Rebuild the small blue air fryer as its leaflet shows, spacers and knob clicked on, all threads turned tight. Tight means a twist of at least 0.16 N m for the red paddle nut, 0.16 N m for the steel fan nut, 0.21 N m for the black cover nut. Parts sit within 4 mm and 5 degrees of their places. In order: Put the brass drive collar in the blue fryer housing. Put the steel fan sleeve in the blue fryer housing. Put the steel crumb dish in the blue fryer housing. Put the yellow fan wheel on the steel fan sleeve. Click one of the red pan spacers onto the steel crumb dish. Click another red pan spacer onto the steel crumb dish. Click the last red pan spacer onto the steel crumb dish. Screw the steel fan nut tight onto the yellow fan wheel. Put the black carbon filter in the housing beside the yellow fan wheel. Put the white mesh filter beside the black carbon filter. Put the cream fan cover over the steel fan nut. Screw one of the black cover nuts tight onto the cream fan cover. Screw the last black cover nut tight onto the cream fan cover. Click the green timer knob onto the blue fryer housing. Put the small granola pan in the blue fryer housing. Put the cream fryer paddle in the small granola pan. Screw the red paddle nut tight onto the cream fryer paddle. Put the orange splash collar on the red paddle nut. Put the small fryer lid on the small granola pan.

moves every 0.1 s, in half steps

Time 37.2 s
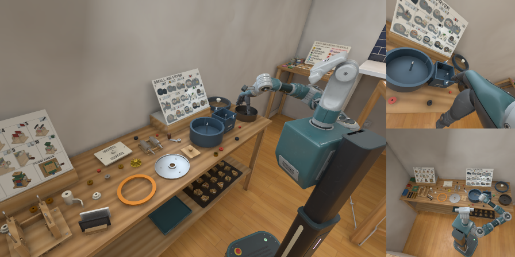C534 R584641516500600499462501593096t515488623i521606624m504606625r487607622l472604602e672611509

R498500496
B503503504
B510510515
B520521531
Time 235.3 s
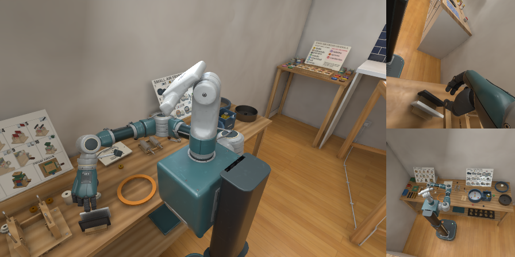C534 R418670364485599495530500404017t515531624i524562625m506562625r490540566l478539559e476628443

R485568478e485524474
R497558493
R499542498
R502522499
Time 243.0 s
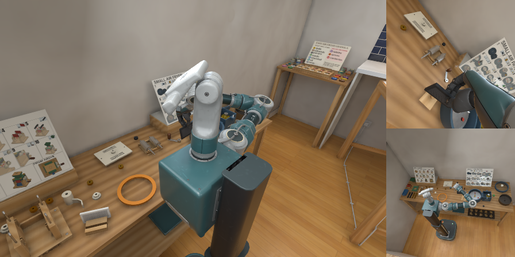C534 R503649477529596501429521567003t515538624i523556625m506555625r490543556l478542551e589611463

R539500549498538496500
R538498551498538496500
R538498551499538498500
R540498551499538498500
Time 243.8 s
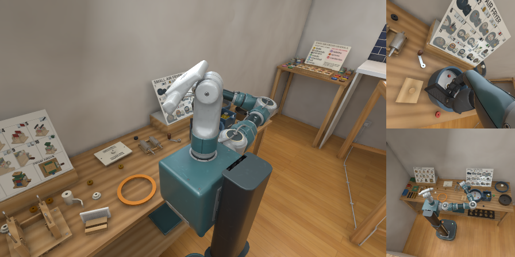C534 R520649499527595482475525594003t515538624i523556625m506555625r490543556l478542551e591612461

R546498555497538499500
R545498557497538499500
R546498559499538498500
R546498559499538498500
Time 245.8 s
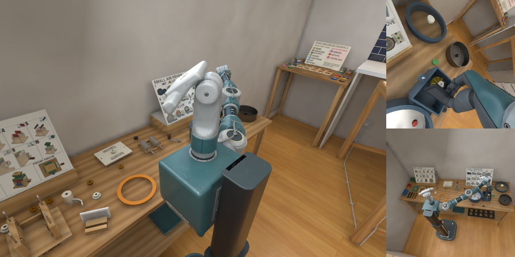C534 R565655558495592461566533568003t514537624i523555625m506555625r490543556l478542551e552607476

R501502491
hold
hold
R496500491
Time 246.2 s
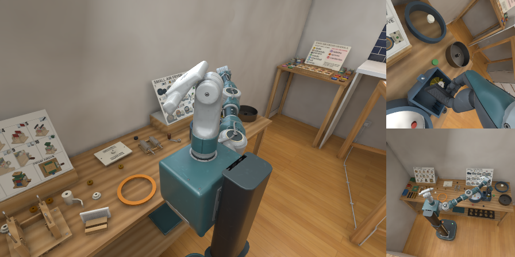C534 R565656558495592461566532568003t514537624i523555625m506555625r490543556l478542551e553608476

R497504493
R497508493503498501500
R494508491
R500508489
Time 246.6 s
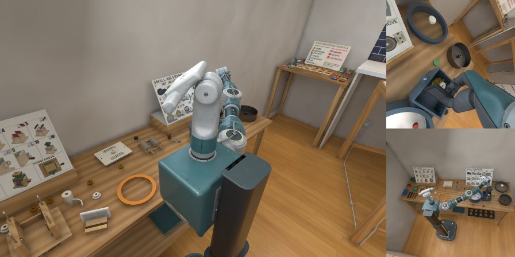C534 R564657559495592462565532569003t514537624i523555625m506555625r490543556l478542551e555608475

R498506490501500502500
R498506490
R499506492
R498504494
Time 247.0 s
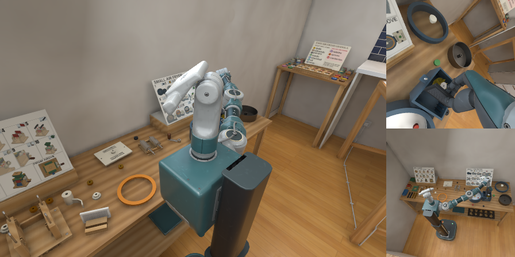C534 R564659559495592462565532569003t514537624i523555625m506555625r490543556l478542551e556609475

R496502495
R497504493503500501500
R500506489503500503500
R507508486504500505500
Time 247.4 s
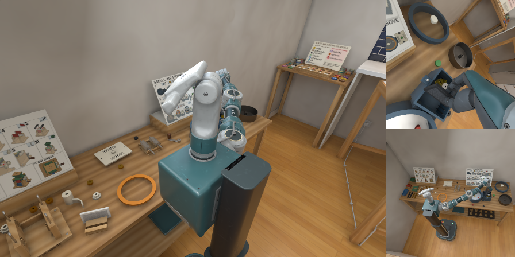C534 R564660559494593463564532570003t514537624i523555625m506555625r490543556l478542551e557610475

R506508487504500505500
R502508488503500503500
R501506491
R500504494
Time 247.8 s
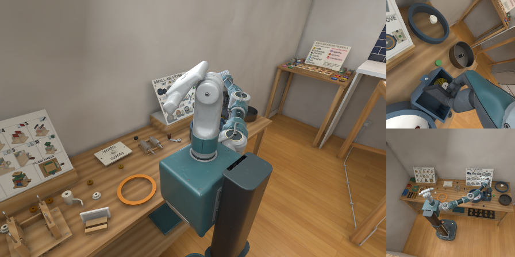C534 R565662558492593465564532570003t514537624i523554625m506556625r490543556l478542551e564611474

R501502497
R504500498
R503500497502500499500
R500500494505500496500i499494497m499490495
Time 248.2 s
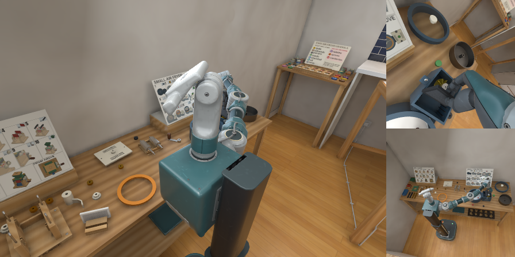C534 R565663559491593465563532570003t513537624i523554625m506556626r490543556l478542551e563611474

R498498490508500493500
R494498485511500489500
R491500484513500488500
R490502485514500488500
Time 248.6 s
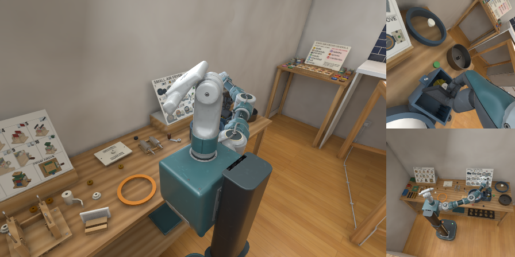C534 R564663558498596472565522572003t513537624i523554624m505556626r490543556l478542551e572612471

R488504486514500488500
R488504486514500488500
R490506487513500488500t504516494i499495498
R493508488511500489500
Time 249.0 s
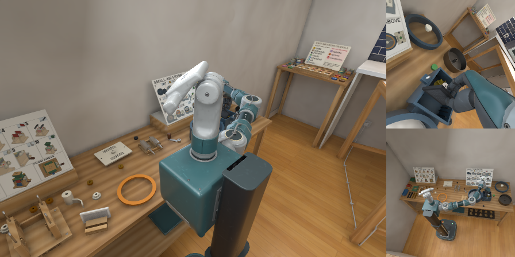C534 R562664556507598483567508574003t513537624i523554624m505556626r490543556l478542551e578613469

R494508490509500490500
R493508492510500492500
R495510493506500493500
R498512494
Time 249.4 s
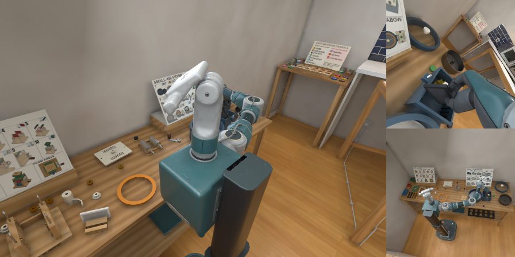C534 R562666555513599489567500574003t513537624i523554624m505556626r490543556l478542551e580614468

R498512496e494498502
R499510498t505515495m500489494e495498504
R497510499e495500504
R497512499e495504504
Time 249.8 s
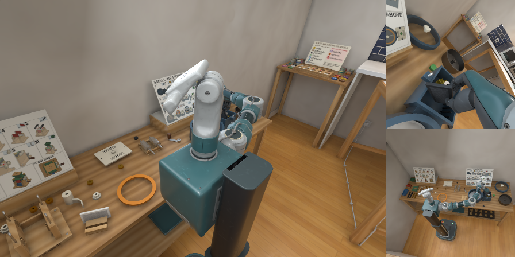C534 R562669554513598489567500574003t513537624i523554624m506556626r490543556l478542551e580614468

R497510497e497504503
R497510497e497504503
R497510499e494502502
R497510499
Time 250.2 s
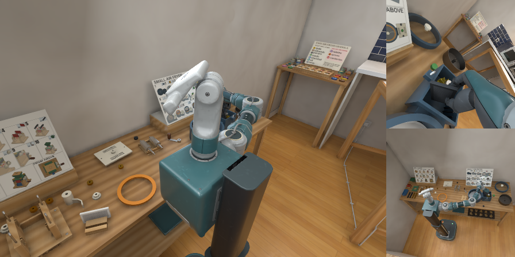C534 R562671554513598489567499574003t513537624i523554624m506556625r490543556l478542551e580614468

R499498498t506516495m499489494
hold
hold
hold
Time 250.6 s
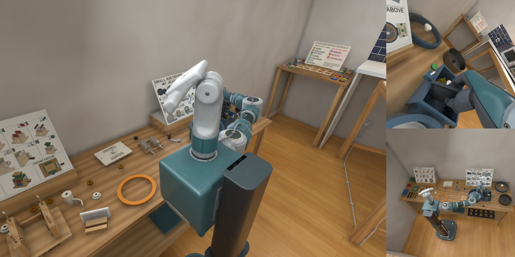C534 R562671555513598489567500575003t513537624i523554624m506555625r490543556l478542551e580614468

hold
hold
hold
R497498497t503508498i500498500m500495498
Rt500499500i500501500m500501500
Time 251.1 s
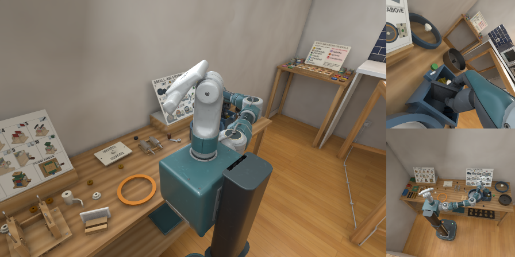C534 R562671554513598489567500574004t513536625i524555625m506556625r490543556l478542551e580614468

R497498499
R497498499t500498500i500502500m500502500
Rt500498500i500502500m500502500
Ri500502500m500502500
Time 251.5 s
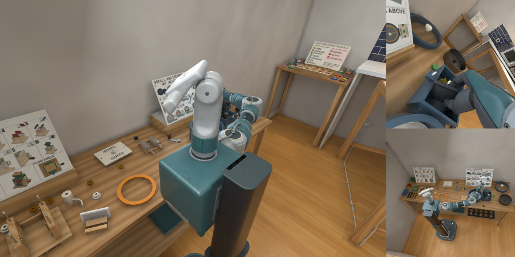C534 R561672555513598489567500575009t513534625i524557625m506558625r490543556l478542551e580614468

Rt501498500m500502500r500499501l500499501
Rt501499500i500502500r500499502
R500486496t501500500m500501500r500498506l501498505
R500470496t501501500i500502501r500499504l501499503
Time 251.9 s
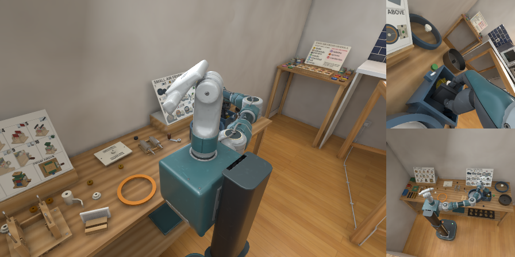C534 R561670555513598489567500575012t514533625i524559625m506560625r490541559l478540554e580614468

R500456496r500497504l501498506
R500448496r500499505
R501456497l500499504
hold
